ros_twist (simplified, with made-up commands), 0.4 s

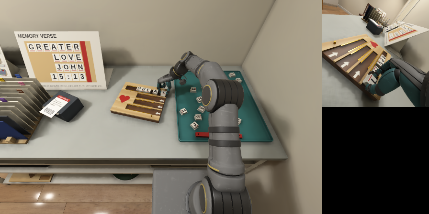R 562 145 46, -15 3 -99, 24 97 -1, 13, tips 14 21 105, 13 54 105, 6 38 53. Base. Head 0 53. Camera 15 159 633, 61 0 -80, 0 -100 0

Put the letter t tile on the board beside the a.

twist: {linear: {x: -0.001, y: 0.003, z: -0.011}, angular: {x: -0.07, y: -0.31, z: 0.00}}
gripper: {position: 0.000}
thumb: {thumb_x: 0.000, thumb_y: 0.000, thumb_z: 0.000}
index: {index_x: 0.000, index_y: 0.000, index_z: 0.000}
middle: {middle_x: 0.000, middle_y: 0.000, middle_z: 0.000}
cmd_vel: {linear: {x: 0.000, y: 0.000}, angular: {z: 0.000}}
head: {pan: 0.00, tilt: 0.00}
